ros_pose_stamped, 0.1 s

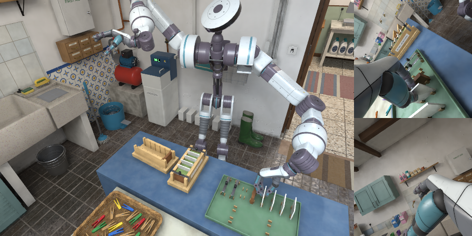R 473 -581 668, 68 -67 -30, -55 -73 39, 119, tips 21 -14 152, 30 130 154, 6 130 155. L 753 375 81, 36 -6 -93, 18 98 1, 0, tips 21 -49 153, 29 -67 155, 5 -68 154. Base. Camera 1494 212 1024, -76 -28 -58, -31 95 -5
right_pose: {position: {x: 0.4731, y: -0.5805, z: 0.6680}, orientation: {x: 0.792, y: -0.142, z: 0.489, w: 0.337}}
right_gripper: {position: 0.1190}
right_thumb: {thumb_x: 0.0213, thumb_y: -0.0136, thumb_z: 0.1519}
right_index: {index_x: 0.0300, index_y: 0.1296, index_z: 0.1536}
right_middle: {middle_x: 0.0057, middle_y: 0.1302, middle_z: 0.1545}
left_pose: {position: {x: 0.7532, y: 0.3752, z: 0.0806}, orientation: {x: 0.089, y: 0.979, z: -0.014, w: 0.183}}
left_gripper: {position: 0.0000}
left_thumb: {thumb_x: 0.0214, thumb_y: -0.0489, thumb_z: 0.1528}
left_index: {index_x: 0.0293, index_y: -0.0673, index_z: 0.1546}
left_middle: {middle_x: 0.0053, middle_y: -0.0683, middle_z: 0.1539}
base: {forward: 0.0000, left: 0.0000, turn_left: 0.000}

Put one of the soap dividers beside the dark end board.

right_pose: {position: {x: 0.4729, y: -0.5806, z: 0.6681}, orientation: {x: 0.792, y: -0.142, z: 0.489, w: 0.337}}
left_pose: {position: {x: 0.7532, y: 0.3752, z: 0.1126}, orientation: {x: 0.089, y: 0.979, z: -0.014, w: 0.184}}
left_thumb: {thumb_x: 0.0245, thumb_y: -0.0709, thumb_z: 0.1442}
left_index: {index_x: 0.0289, index_y: -0.0527, index_z: 0.1489}
left_middle: {middle_x: 0.0059, middle_y: -0.0619, middle_z: 0.1511}
